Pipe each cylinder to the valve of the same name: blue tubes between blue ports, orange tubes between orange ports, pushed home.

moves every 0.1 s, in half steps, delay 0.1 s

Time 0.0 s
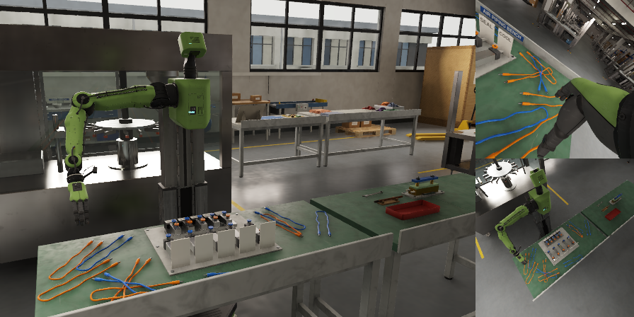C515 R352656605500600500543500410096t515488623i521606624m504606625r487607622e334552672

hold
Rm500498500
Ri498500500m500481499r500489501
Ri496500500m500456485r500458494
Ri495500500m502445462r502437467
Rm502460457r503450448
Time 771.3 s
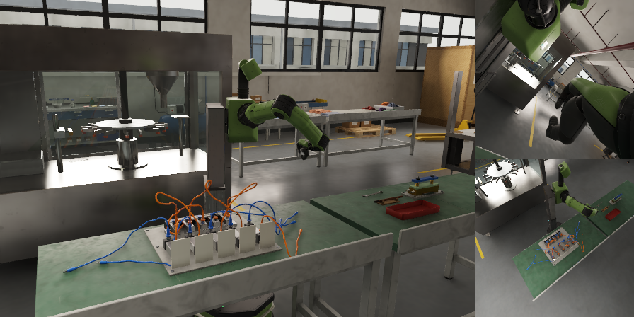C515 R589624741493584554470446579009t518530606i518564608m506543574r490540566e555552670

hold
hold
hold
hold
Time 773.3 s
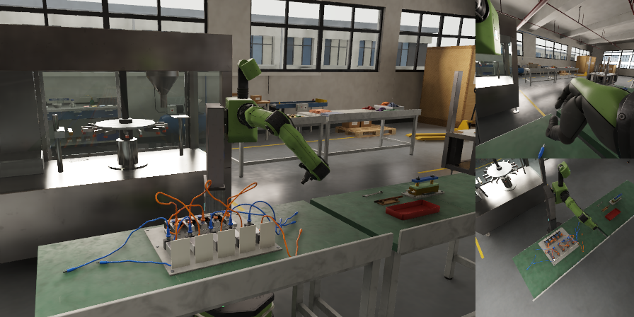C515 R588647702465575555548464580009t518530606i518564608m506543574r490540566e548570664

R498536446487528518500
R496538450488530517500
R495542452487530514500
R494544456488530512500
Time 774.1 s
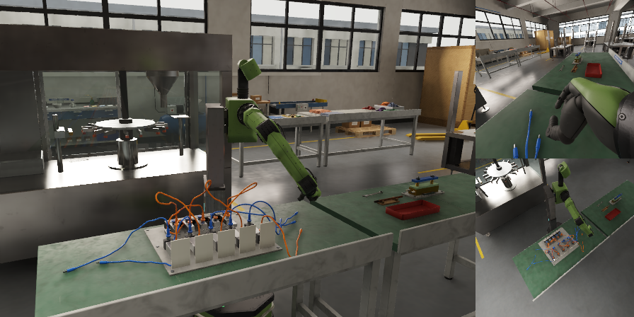C515 R586665680473577557585491552009t518530606i518564608m506543574r490540566e538579662

R490548467488534508500
R490550469489534506500
R488550473489534506500
R487550475489534506500
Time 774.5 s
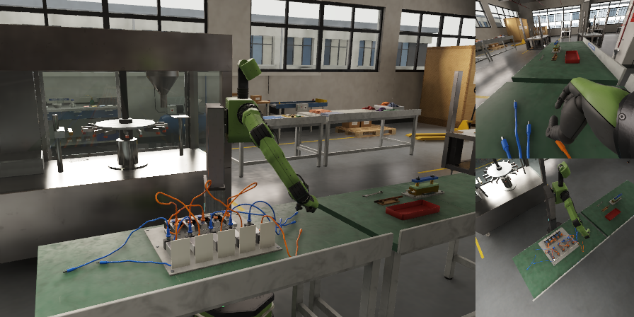C515 R584677672484581556597501525009t518530606i518564608m506543574r490540566e529585661

R487548475489534506500
R489546475489534506500
R490542478491530505500
R488536482491526505500
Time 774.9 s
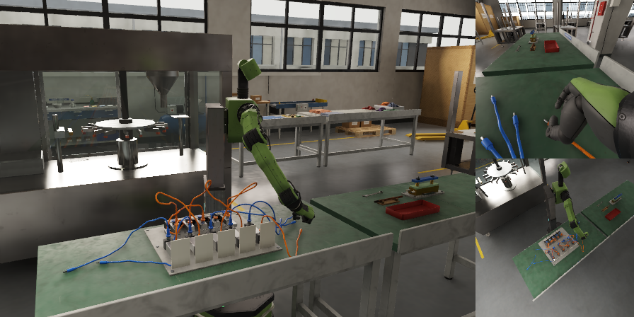C515 R582687667493584553600507503009t518530606i518564608m506543574r490540566e523589662

R491526485494520504500
R495518491495514502500
R498510495
hold
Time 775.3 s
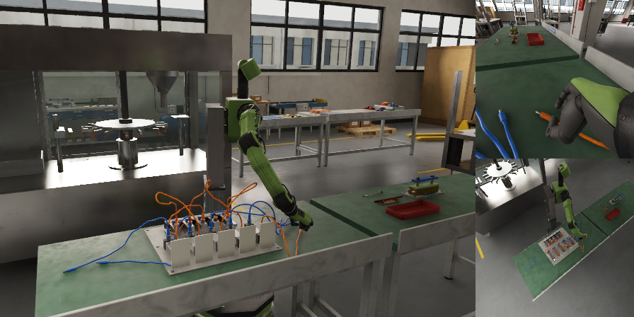C515 R580693664499587550599509486009t518530606i518564608m506543574r490540566e518593663

R500500500500500500500
hold
R501502503
R503514512499504493500
R505526522495508487500
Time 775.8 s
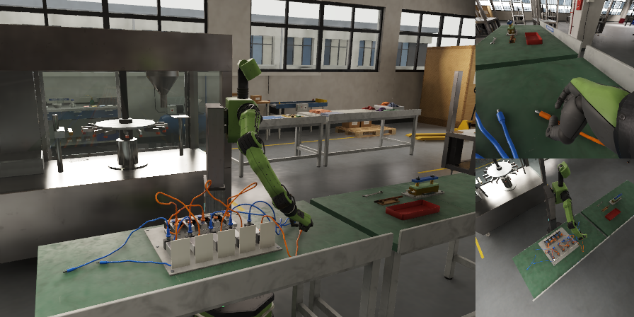C515 R580693664499587549599509485009t518530606i518564608m506543574r490540566e518593663

R505528524491510490500
R503526517486510496500
R502522510487510501500
R502518505490508502500
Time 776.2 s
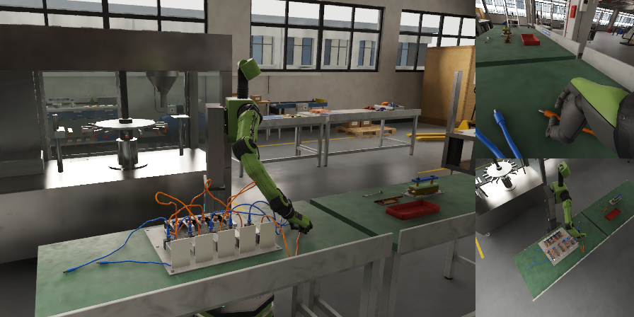C515 R581699668508590544598502479009t518530606i518564608m506543574r490540566e512599665

R502512501494504499500
R500508500495502498500
R498506499
hold
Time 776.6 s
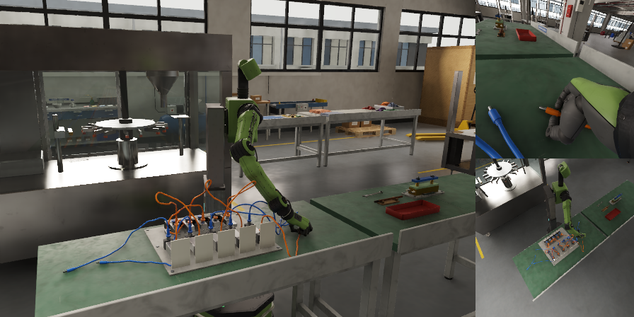C515 R582702668510592538597500475009t518530606i518564608m506543574r490540566e510602666

hold
Rt499504500i500496500
Rt500505500i501495500
hold
Ri501495500
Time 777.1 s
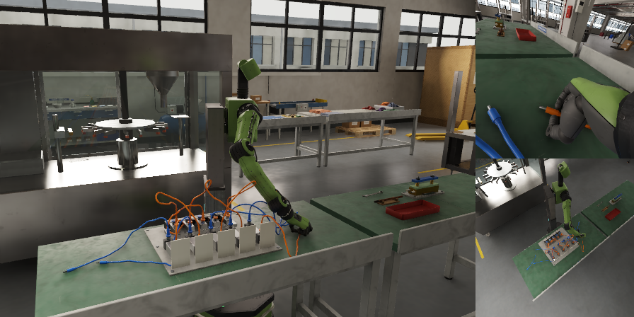C515 R582702668510592537597500474006t518532606i518562608m506543574r490540566e510602666

Ri500495500
Ri500495500
Rt500498500i500499500
Rt501510495i502490494m500500498r500500498
